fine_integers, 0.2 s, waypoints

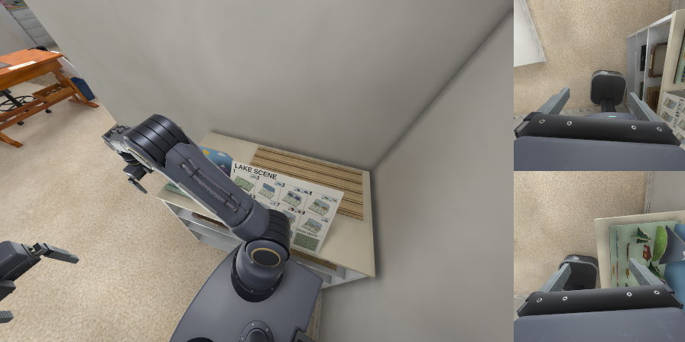R 606 -189 996, 0 0 -100, 21 -98 0, 110. L 420 151 1153, 0 0 -100, 0 -100 0, 110. Base. Head -58 52. Camera 14 -64 1588, 33 -53 -78, -85 -53 0
60605,-18913,99557,31223,3289,-25,11000,42026,15089,115260,-31407,1,31,11000,0,0,0,-10098,9015

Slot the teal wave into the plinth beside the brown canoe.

done
